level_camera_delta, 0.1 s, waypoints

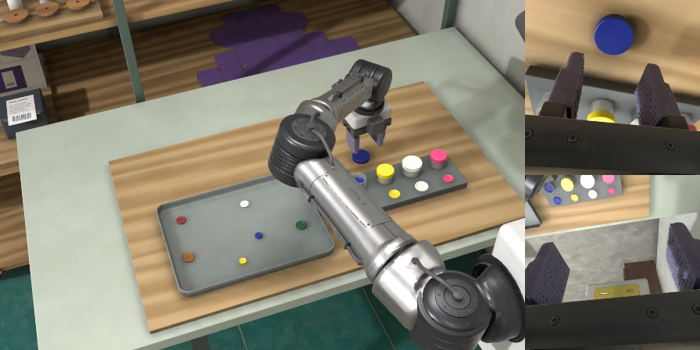R 343 663 1155, 0 100 0, 95 0 32, 94. L 179 1053 1140, 0 100 0, 92 0 39, 51. Base. Camera 1949, -4 71 70, 100 5 0

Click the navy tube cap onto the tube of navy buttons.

R500501499 L495513507500500501500 B499500500
